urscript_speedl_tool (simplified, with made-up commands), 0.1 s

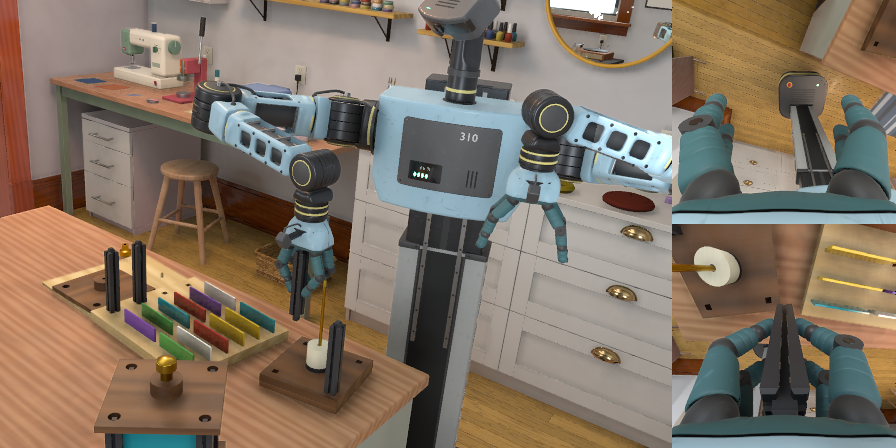R -10 580 1169, -1 100 0, -84 -1 54, 13, tips 19 -14 130, 19 15 131, -19 5 128, -19 -5 128. L 347 435 1089, 0 100 0, -96 0 29, 112, tips 19 66 131, 19 -66 131, -19 -66 131, -19 66 131. Base. Camera 712, 3 36 93, 100 -8 0

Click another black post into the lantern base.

right: speedl(in_tool([-0.005, -0.228, 0.030, 0.00, -0.01, -0.16]), a=5)
right: rq_move(255)
right: set_thumb([0.000, 0.000, 0.000])
right: set_index([0.000, 0.000, 0.000])
right: set_middle([0.000, 0.000, 0.000])
right: set_ring([0.000, 0.000, 0.000])
left: speedl(in_tool([0.000, 0.000, 0.000, 0.00, 0.00, 0.00]), a=5)
left: rq_move(0)
left: set_thumb([0.000, 0.000, 0.000])
left: set_index([0.000, 0.000, 0.000])
left: set_middle([0.000, 0.000, 0.000])
left: set_ring([0.000, 0.000, 0.000])
set_base([0.000, 0.000, 0.00])
